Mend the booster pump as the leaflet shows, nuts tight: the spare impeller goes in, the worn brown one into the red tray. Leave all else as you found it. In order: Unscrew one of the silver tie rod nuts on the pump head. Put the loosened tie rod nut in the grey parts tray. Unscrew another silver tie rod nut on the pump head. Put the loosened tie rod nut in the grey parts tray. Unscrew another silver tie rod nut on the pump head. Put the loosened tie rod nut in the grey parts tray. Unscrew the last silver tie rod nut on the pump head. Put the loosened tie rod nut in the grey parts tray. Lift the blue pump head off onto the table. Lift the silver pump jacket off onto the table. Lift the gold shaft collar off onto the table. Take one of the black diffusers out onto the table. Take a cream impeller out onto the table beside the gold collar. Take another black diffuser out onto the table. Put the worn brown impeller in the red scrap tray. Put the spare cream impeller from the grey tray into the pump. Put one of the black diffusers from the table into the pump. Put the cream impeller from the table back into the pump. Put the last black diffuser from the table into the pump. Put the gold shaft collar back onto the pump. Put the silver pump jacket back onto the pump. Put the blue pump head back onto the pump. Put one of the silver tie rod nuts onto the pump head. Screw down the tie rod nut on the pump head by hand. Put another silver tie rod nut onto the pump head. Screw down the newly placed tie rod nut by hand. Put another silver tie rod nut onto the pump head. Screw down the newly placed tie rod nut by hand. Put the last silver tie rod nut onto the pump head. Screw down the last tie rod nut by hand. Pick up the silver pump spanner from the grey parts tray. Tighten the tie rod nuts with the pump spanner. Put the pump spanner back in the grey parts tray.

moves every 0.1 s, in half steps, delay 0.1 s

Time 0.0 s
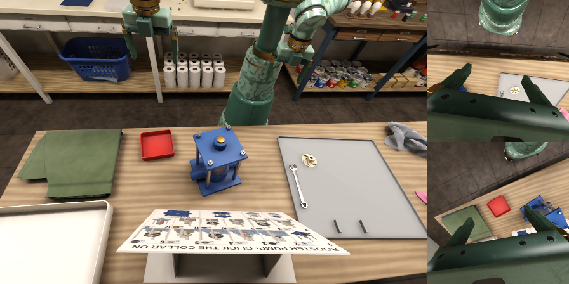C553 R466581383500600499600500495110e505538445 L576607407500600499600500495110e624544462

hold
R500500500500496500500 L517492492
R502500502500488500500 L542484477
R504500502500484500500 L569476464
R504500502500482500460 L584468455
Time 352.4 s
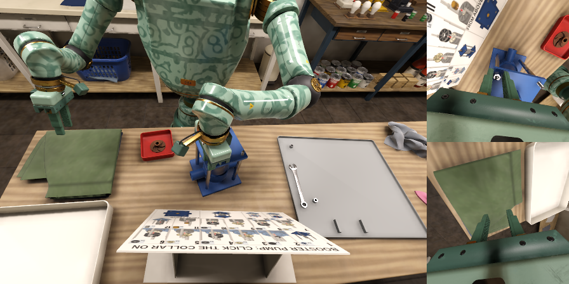C553 R399620342494593465513466407038e383608420 L511616319500600500442500582021e570578357

L500500502500390500500e510478495
L500498502500390498500
L500498502500390498500
L500498500500390500500
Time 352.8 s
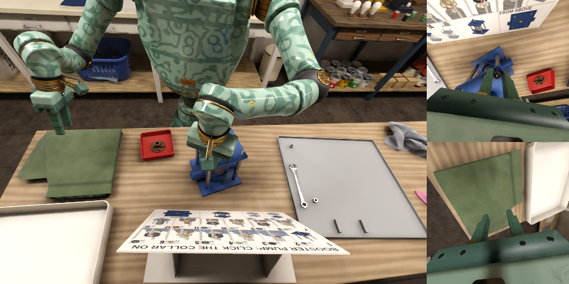C553 R399620342494593465513466407038e384608420 L511616319500600500401500515021e572572355

L502498500500390500500
L502498500500388500500e506480495
L500498502500390500500
L500500502500390500500
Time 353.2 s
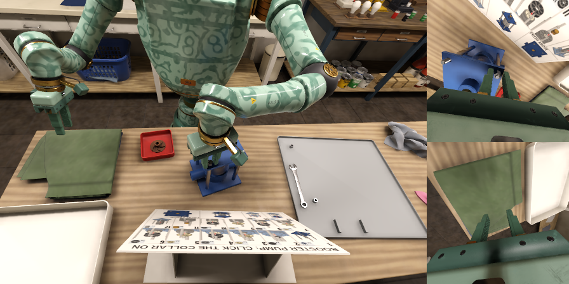C553 R400620342494593465513466407038e384608420 L511615319500600500421500439021e574568354

L500498500500390498500
L500498500500390498500
L500498502500390500500
L502498502500390500500
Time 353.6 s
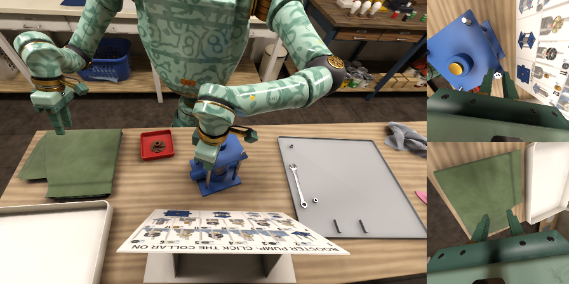C553 R399620342494593465513466407038e384608420 L511615319500600500490500401021e574562353

L502498502500392500500
L500498500500390500500
L500500500500390500500
L500500502500390500500e500482498
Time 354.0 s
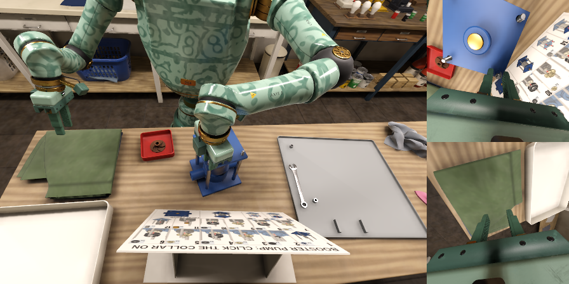C553 R399620342494593465513466407038e384608420 L511616319500600500564500423021e575557353

L500498502500390500500
L500498502500390500500
L500498500500390498500
L500498502500390500500
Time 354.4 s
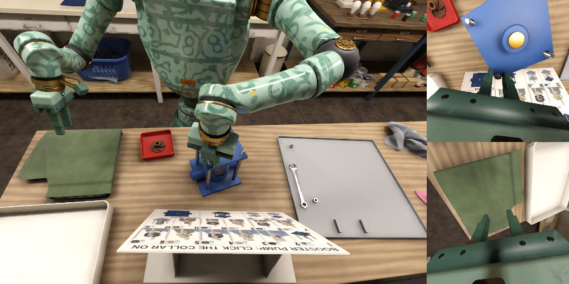C553 R400620342494593465513466407038e384608420 L511615319500600500600500493021e574552352

L500498502500390500500
L500498502500390500500
L500498500500414500500
L500498500500456500500
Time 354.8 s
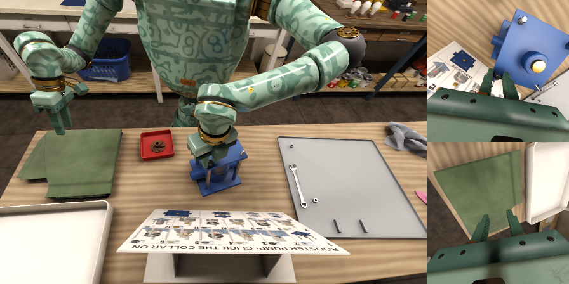C553 R399620342494593465513466407038e384608420 L511615319500600500578500562021e574547352

hold
hold
L500500502500500500479
hold
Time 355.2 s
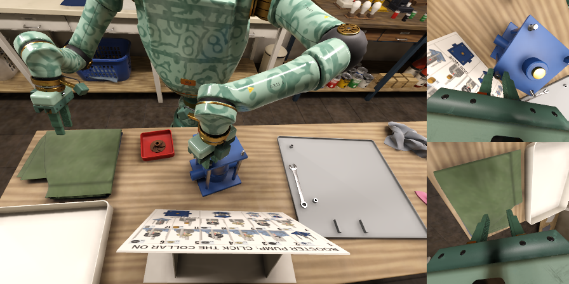C553 R399620342494593465513466407038e384608420 L511615319500600500574500567013e574546352

hold
hold
L500500502500526500500
L500500502500568500500
L500500500500598500500
